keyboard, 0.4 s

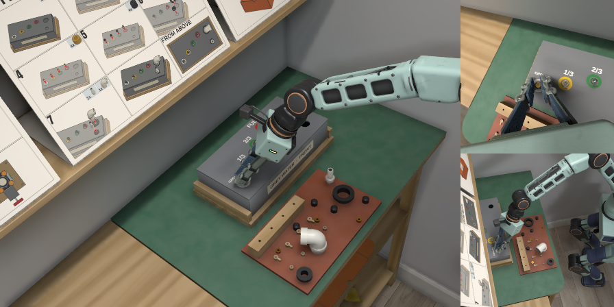R -62 949 852, -52 85 6, 10 -1 100, 17. Base. Camera 1871, -7 71 70, 100 10 0

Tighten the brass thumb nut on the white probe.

> e4 x17
